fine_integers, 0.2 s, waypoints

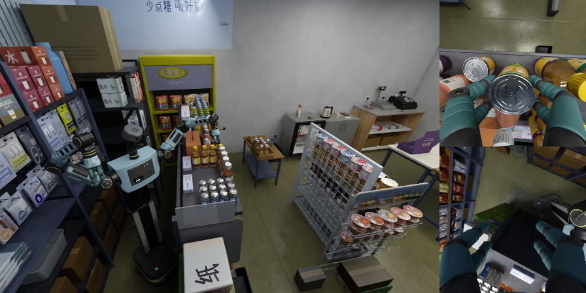R 282 -294 291, 21 -7 -97, -93 28 -22, 74, tips 18 -45 131, 19 45 131, -19 45 131, -19 -45 131. L 353 576 170, 3 10 -99, 78 -62 -4, 48, tips 19 31 130, 19 -33 131, -19 -33 131, -19 32 131. Base. Camera 1244 -471 926, -55 67 -50, 78 63 0
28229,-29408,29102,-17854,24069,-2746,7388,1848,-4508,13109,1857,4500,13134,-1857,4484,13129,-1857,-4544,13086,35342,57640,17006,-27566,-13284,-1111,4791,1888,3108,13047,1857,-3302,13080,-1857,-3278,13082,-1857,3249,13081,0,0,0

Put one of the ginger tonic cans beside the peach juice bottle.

28221,-29434,29096,-17851,24066,-2750,7388,1844,-4490,13110,1857,4560,13133,-1857,4478,13136,-1857,-4564,13103,35381,58440,12897,-27554,-13090,-562,3293,1783,598,12335,2157,693,11480,-1557,716,11483,-1557,-655,11532,18,-12,0
